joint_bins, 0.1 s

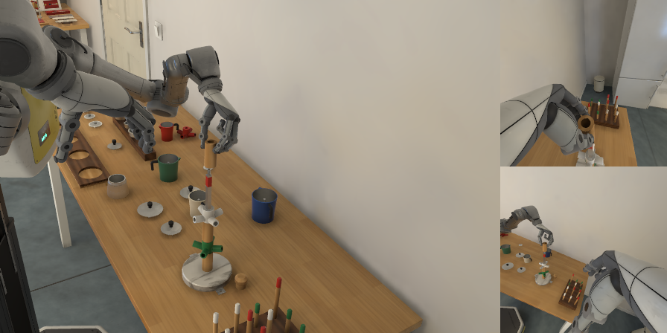R joints 66 133 -41 113 150 -74 -8, 363 -464 689, -11 24 -96, 90 43 0, 104, tips 9 -10 133, 25 112 135, 7 113 135, -11 113 131. L joints 47 31 -30 128 62 -86 58, 537 -12 437, -29 -42 -86, -86 52 3, 24, tips 15 -27 134, 25 -67 135, 7 -68 134, -11 -47 61. Torso joints 900. Base. Camera 519 -1132 1059, 9 85 -52, 100 -7 6

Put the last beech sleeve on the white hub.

128 128 128 128 128 128 128 255 128 128 128 128 128 128 128 128 128 128 128 128 126 127 125 128 124 129 127 23 128 128 128 128 128 128 128 128 128 128 128 128 128 128 128 128
